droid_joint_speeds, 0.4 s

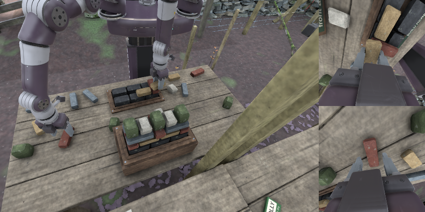R joints 34 89 -12 70 0 34 -23, 474 -472 857, 0 0 -100, -19 -98 0, 61. L joints -40 30 56 90 -4 4 -26, 288 0 905, 0 1 -100, -94 -35 0, 39. Torso joints 859. Base. Camera 878 -183 1513, -58 20 -79, 23 97 8

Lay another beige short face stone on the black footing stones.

[0.00, 0.00, 0.00, 0.00, 0.00, 0.00, 0.01, 0.35, -0.63, 0.14, -0.09, -0.18, -0.11, 0.14, 0.32, 0.68, 0.000, 0.000, 0.000, 0.000]
